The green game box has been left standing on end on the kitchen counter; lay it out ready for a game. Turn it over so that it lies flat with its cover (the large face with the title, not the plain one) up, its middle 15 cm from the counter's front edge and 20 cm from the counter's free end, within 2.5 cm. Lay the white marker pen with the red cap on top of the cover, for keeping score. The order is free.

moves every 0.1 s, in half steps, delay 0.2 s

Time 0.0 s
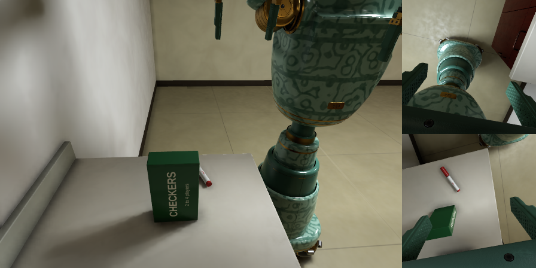C533 R527525394501600500600499507110e508457462 L618532380500600500400500491110e688472396

hold
R500510500500498500500e486512497
R499526498499494498500e467530492
R495552496499490498500e439560483
R492580491496482498500e426582474
R487596482493476497500e433586470
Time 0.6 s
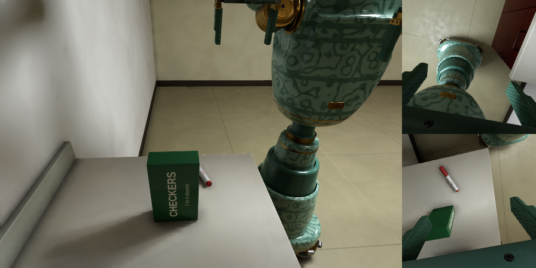C533 R527529393501600499599499510110e505459461 L618532380500600500400500492110e688472396

R484602477495474496500e446582467
R477598469495470496500e453584468
R468592461493466497500
R458578453493464497500 L501498502
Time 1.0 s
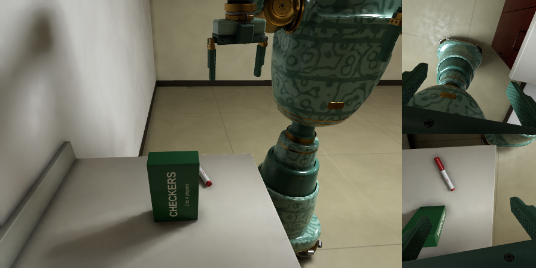C533 R524550389505600497596496528110e491477454 L618532380500600500400500492110e688472396

R451564448493464497500
R448550445492464495500
R446536441492464495500
R443524439492464498500
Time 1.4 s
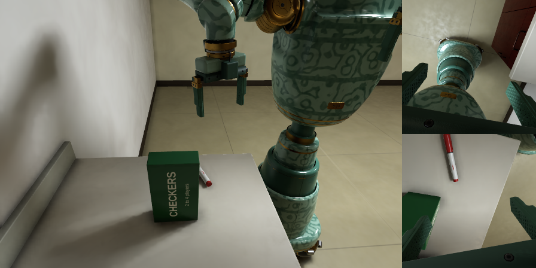C533 R515565378510599494585494553110e484494447 L618532380500600500400500492110e688472396

R440514438492464498500
R440506438493464497500
R443500439492464495500
R444500440492464495500
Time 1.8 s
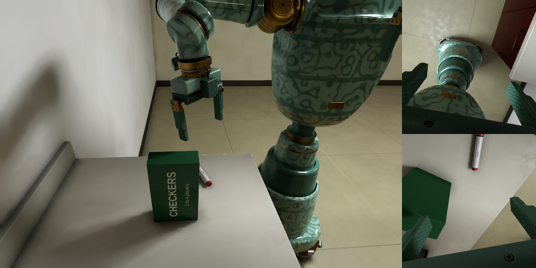C533 R503570365515599493567495574110e482509441 L618532380500600500400500492110e688472396

R444498445493464497500
R451498452493464497500
R457500458493464497500
R466502469493470497500
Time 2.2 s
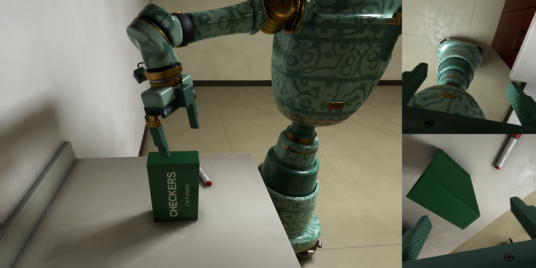C533 R491570352522597493544497590110e485526429 L618532380500600500400500492110e688472396

R477504481496480498500
R486502492497490499500
R493498497498496501500
hold
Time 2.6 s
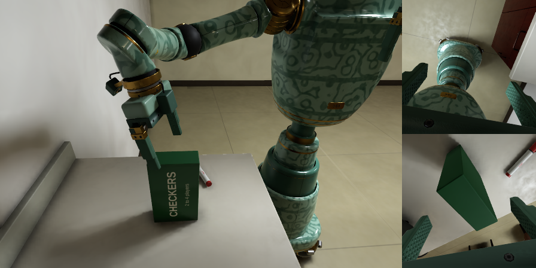C533 R485571345526596494526499597110e491532418 L618532380500600500400500492110e688472396

hold
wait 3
R499498503
hold
hold
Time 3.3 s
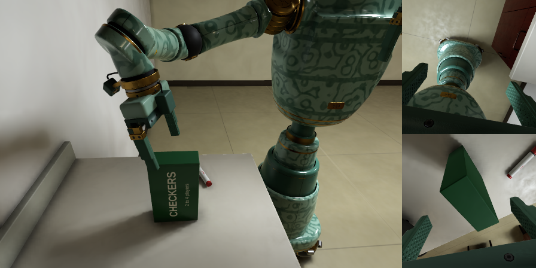C533 R485571345525597494525500597110e491532417 L618532380500600500400500492110e688472396

hold
R501502502500496500500
R504506502500490500500
R507514500500480500500
R510520501500472500495
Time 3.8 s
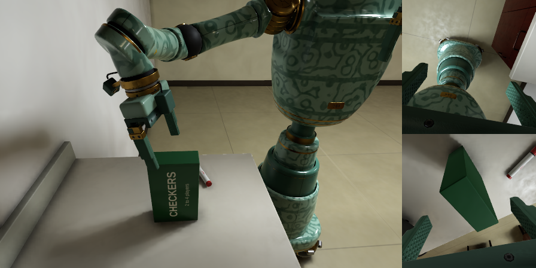C533 R485571346525597494524500597110e491532417 L618532380500600500400500492110e688472396

R512524500500470500500
R512528500500470500476
R513534502500474500500
R511538503500484500486
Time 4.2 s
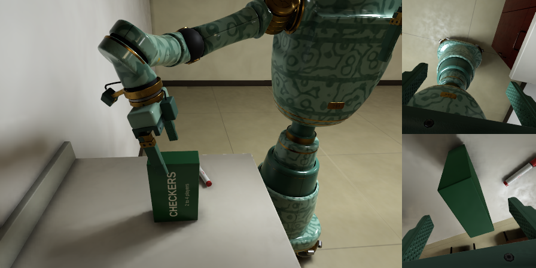C533 R486575346526597498506500600105e493535415 L618532380500600500400500492110e688472396

R510534501500492500500
R508526502
R505514501
hold
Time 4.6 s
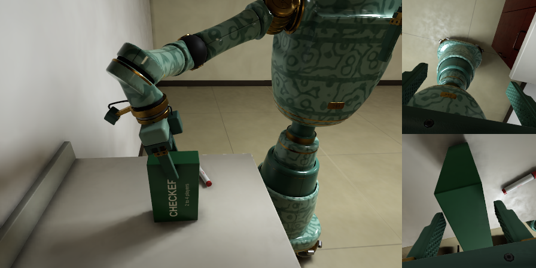C533 R489583346526597502492500600068e495539413 L618532380500600500400500492110e688472396

hold
R498498501500500500460
R498498501500500500460
R501498502500500500460
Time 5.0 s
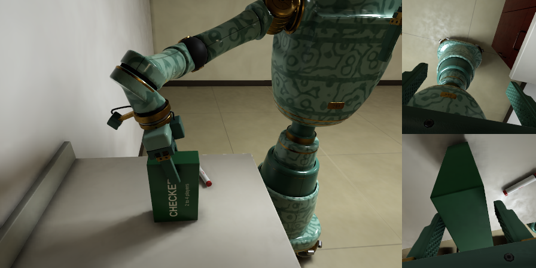C533 R489584346526597502492500600068e495540414 L618532380500600500400500492110e688472396

R501498502500500500490
R501498502500500500490
R502492503498504501490
R501484506496510500500
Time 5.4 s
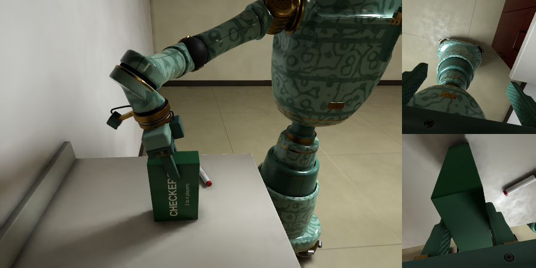C533 R489584346526597502492500600044e495540414 L618532380500600500400500492110e688472396

R502476511488518500500
R506476515484524500500
R510480520485528502500
R512488521485530502500
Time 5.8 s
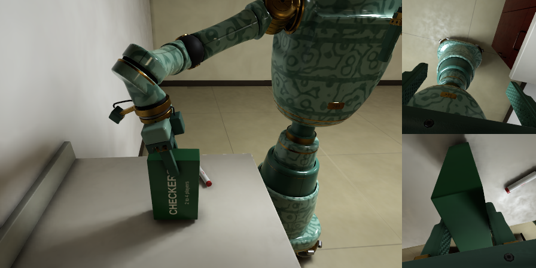C533 R489582347525597496500505600044e492538419 L618532379500600500400500492110e688472396

R515492517485526502500
R515492517485522502500e472406551
R519492512488520503500e480346526
R526494508487522505500e499340505
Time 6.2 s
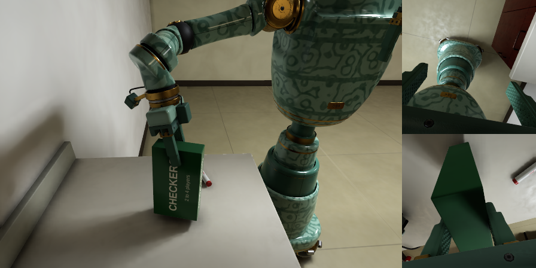C533 R492580350522595479520517597044e485531434 L618532380500600500400500492110e688472396

R526494512485528509500e509378504
R525494515483532510500e513412506
R528496516483532507500e516428500
R534500515485530506500
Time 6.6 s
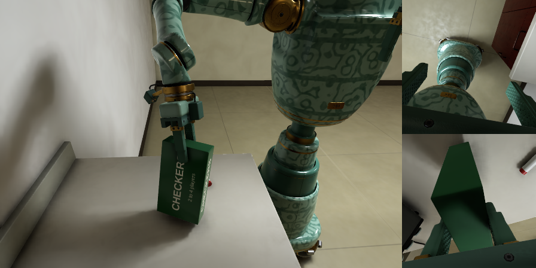C533 R497581352513593466536528589044e483502438 L618532379500600500400500491110e688471396

R537502511486530508500
R539504507486530511500
R540506504485530509500
R536510502485530509500
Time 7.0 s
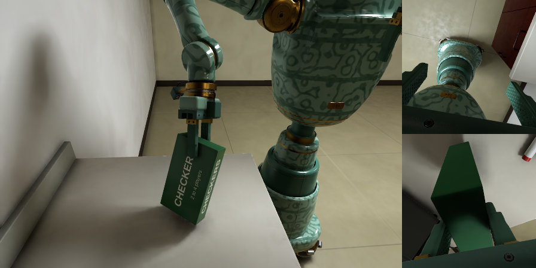C533 R504582355497589454553540575044e486492437 L618532380500600500400500492110e688472396

R535514500486530511500
R531518500487530513500e496686516
R528520500488528512500
R524516497491520508500
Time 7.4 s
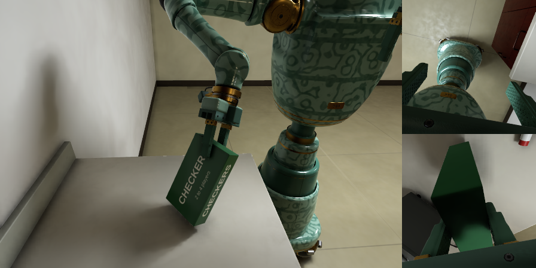C533 R511584356478583448564552557044e482510437 L618532380500600500400500492110e688472396

R520512498494512506500
R509504499498506504500
hold
R501498502
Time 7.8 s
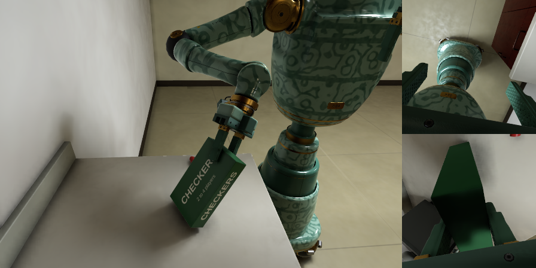C533 R516588356464578448568560543044e487541438 L618532380500600500400500492110e688472396

hold
R503498501
R503504498
R505512497497500502514
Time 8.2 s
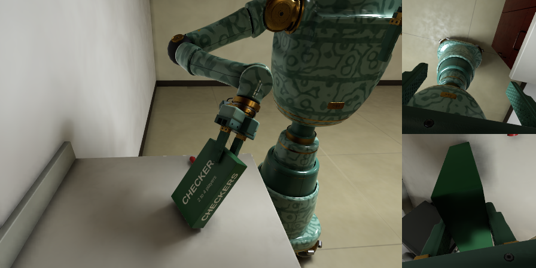C533 R516588356464577448568560542044e487542438 L618532380500600500400500492110e688472396

R509510499494500506500
R513508506494498510536
R520514514491498520500
R530526519487500524526
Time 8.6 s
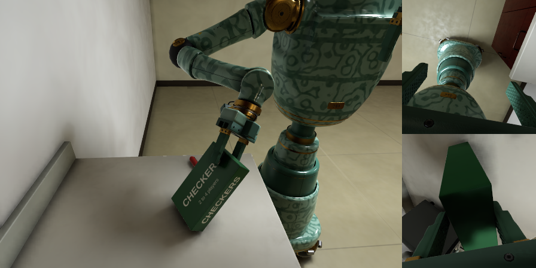C533 R517590355463576446567562541058e489546438 L618532380500600500400500492110e688472396

R537544522490500518500
R539560523493500509500
R534564522498500504500
R530558519
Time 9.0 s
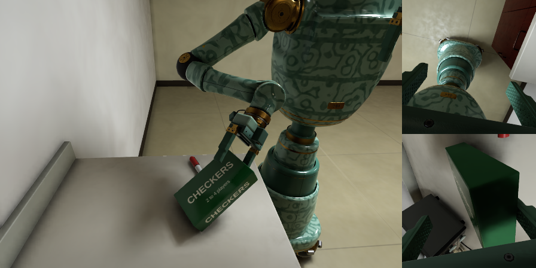C533 R523596358453566441558573536109e494557439 L618532380500600500400500492110e688472396

R523546515
R516536511
R520520514
R527506519
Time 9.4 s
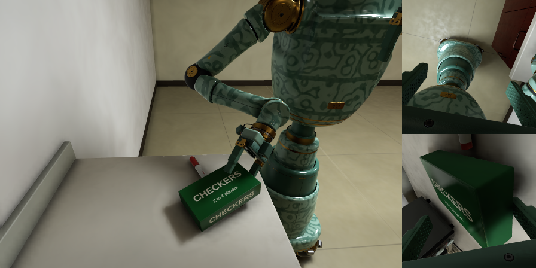C533 R529609362452564440556575535109e500566442 L618532380500600500400500492110e688472396

R530498519504500495500
R530496519508500493500
R524490516513502487500
R518486515522502482500e503502493
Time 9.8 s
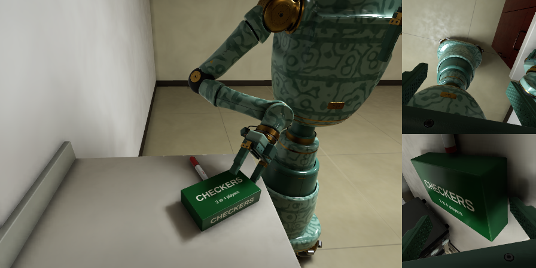C533 R534611365453565441557574535108e504569443 L618532380500600500400500492110e688472396

R513478513528500476500
R505474513530502475500
R490476515530502475500
R472482519530502475483
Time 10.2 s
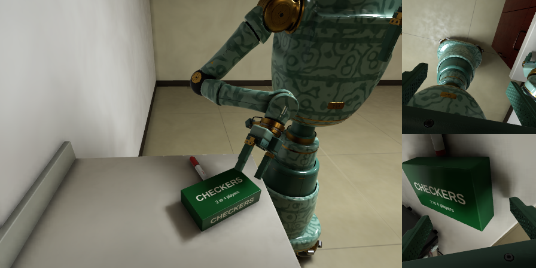C533 R538608369461578451565561545108e505570443 L618532380500600500400500492110e688472396

R445496525530502475500
R426508532530502475481
R413516538528502476500e446422542
R406522542524502479483e462438550
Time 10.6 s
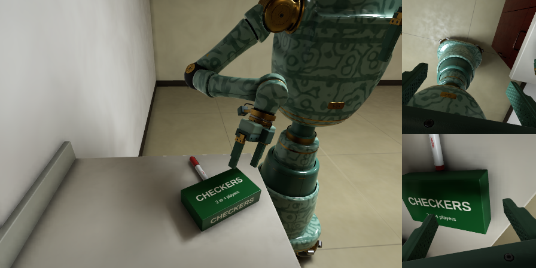C533 R532605373476593471575537555091e498563444 L618532380500600500400500492110e688472396

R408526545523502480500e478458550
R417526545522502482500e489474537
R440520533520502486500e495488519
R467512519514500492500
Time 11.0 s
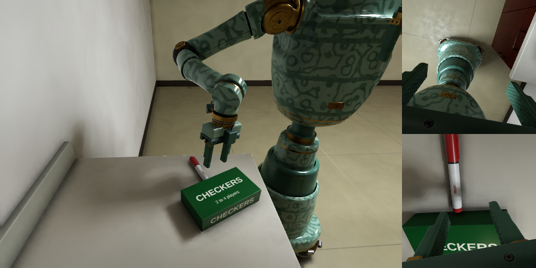C533 R513610381492599489579513560056e489549454 L618532380500600500400500492110e688472396

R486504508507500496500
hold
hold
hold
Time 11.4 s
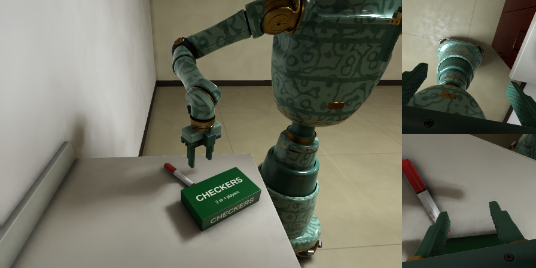C533 R504613385500600499580500560056e488548456 L618532380500600500400500492110e688472396

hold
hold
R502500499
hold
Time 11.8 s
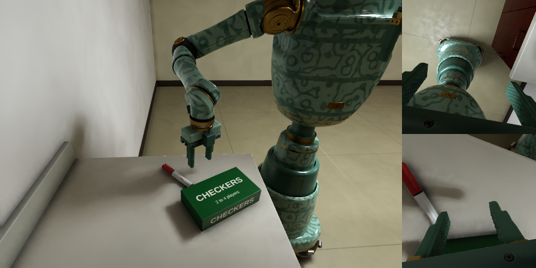C533 R504613385500600500580500560056e488548456 L618532380500600500400500492110e688472396

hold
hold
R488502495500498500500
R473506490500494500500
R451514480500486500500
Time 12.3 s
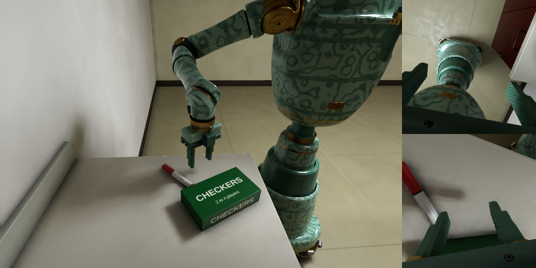C533 R504613385500600500580500560056e488548456 L618532380500600500400500492110e688472396

R434522472502478499500
R438528474502478499500
R454532481500480500500 L500500500
R476532491e514528489
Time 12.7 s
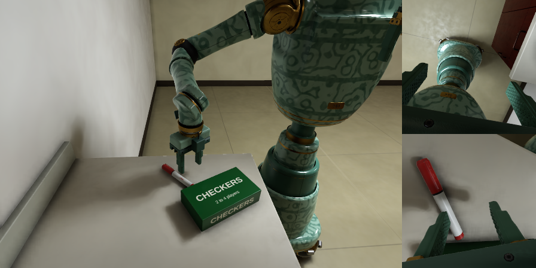C533 R495616381500600500574500568056e489549452 L618532380500600500400500492110e688472396

R489528497e514526496
R497516499
hold
hold
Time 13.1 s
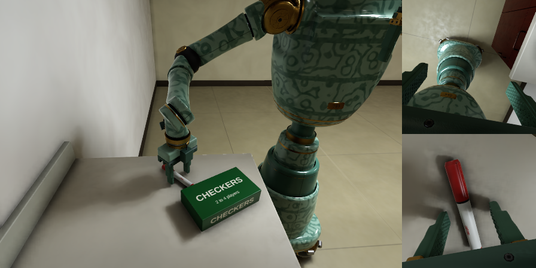C533 R488623378500600500568500574056e491554449 L618532380500600500400500492110e688472396

R501500502500498500460
R501500502500498500460
R501500502500500500460
R501500502500500500480
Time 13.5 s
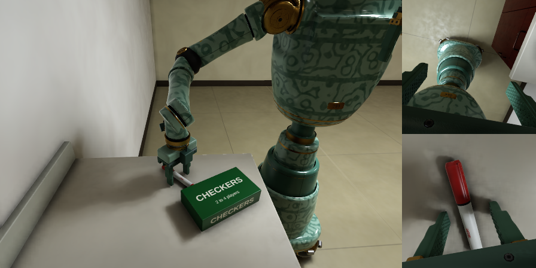C533 R488623378500600500567500574051e492554449 L618532380500600500400500492110e688472396

hold
hold
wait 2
R502482499
R501464497502498499500
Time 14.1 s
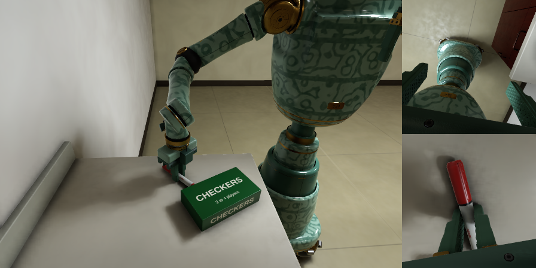C533 R488623378500600500567500574016e492554449 L618532380500600500400500492110e688472396

R506444494502486499500
R516432488500472500500
R529436478500464500500
R543448467501460497500
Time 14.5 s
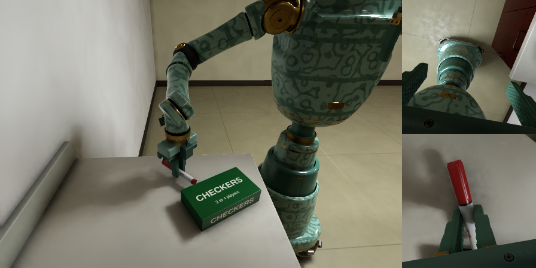C533 R488617377500600500564500577016e489550449 L618532380500600500400500492110e688472396

R558462456501460497500e502498457
R568474450499460498500e513518448
R573488447499462498500e525532444
R572498448500462500500e534542443
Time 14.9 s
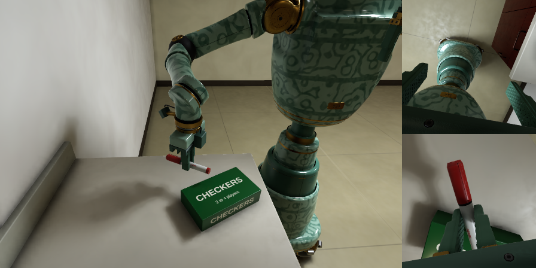C533 R497605371500600501539499592016e487545443 L618532380500600500400500492110e688472396

R566510454500460500500
R556520462499462498500
R539524475499466498500
R522524487500470500500
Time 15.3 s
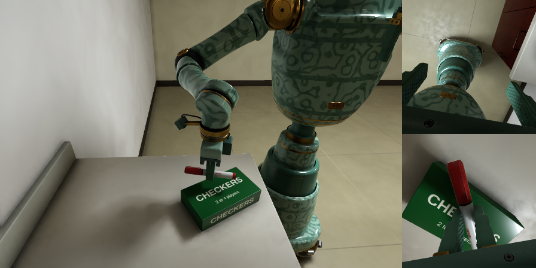C533 R512605361500600501511499599016e494553431 L618532380500600500400500492110e688472396

R512524493498482501500
R506524499497494499513
R503516501
R500504500500500500500
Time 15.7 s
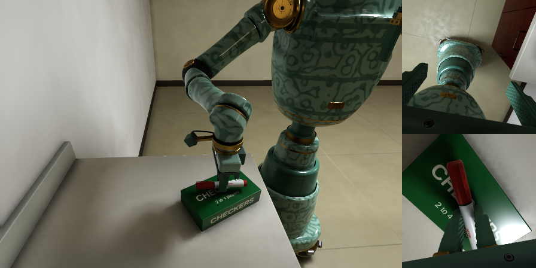C533 R518609357500600501490499600016e499558426 L618532380500600500400500492110e688472396

hold
R500498500
R500486500
R500468500
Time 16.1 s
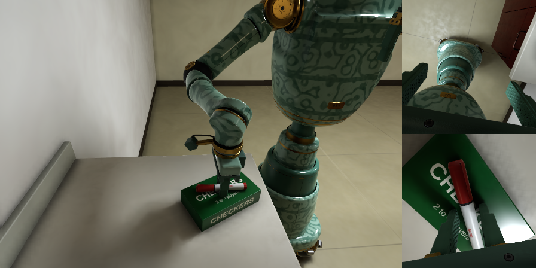C533 R518612357500600500489500599028e500560427 L618532380500600500400500492110e688472396

R499440498
R499418498500500500540
R499406498500500500540e476452487
R500410500500500500540e480454486
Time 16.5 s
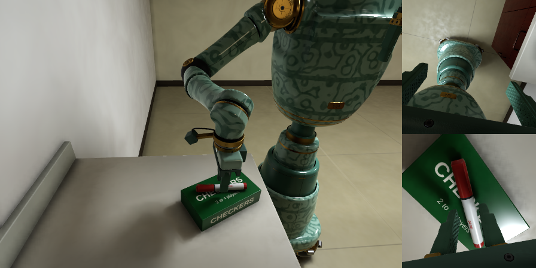C533 R518605357500600500489500599029e498556426 L618532380500600500400500492110e688472396

R502430499500500500540
R500454500502502499540
R500478500502500499540
R500492500500500500540
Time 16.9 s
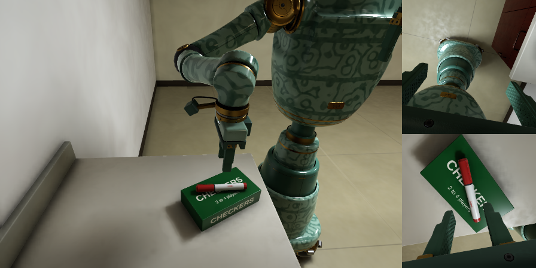C533 R518587357499600500489500599055e493546423 L618532380500600500400500492110e688472396

R501498502500500500533
hold
hold
hold
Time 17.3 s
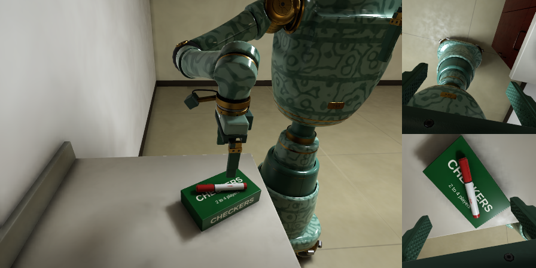C533 R518585357500600500490500599110e492544423 L618532380500600500400500492110e688472396

hold
hold
hold
hold
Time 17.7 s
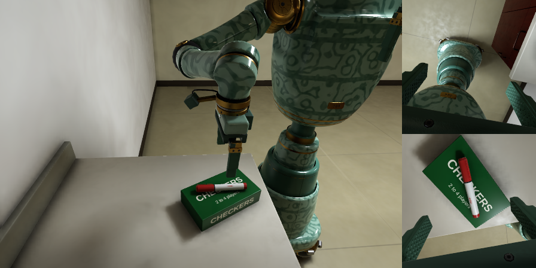C533 R518585357500600500489500599110e492544423 L618532380500600500400500492110e688472396

hold
hold
hold
hold
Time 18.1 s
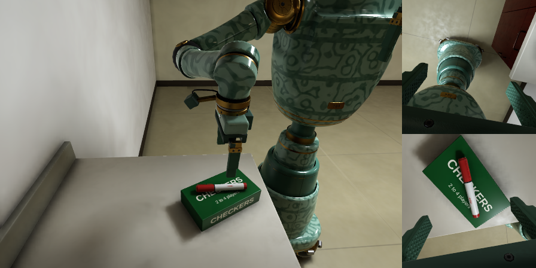C533 R518585357500600500490500599110e492544423 L618532380500600500400500492110e688472396

done
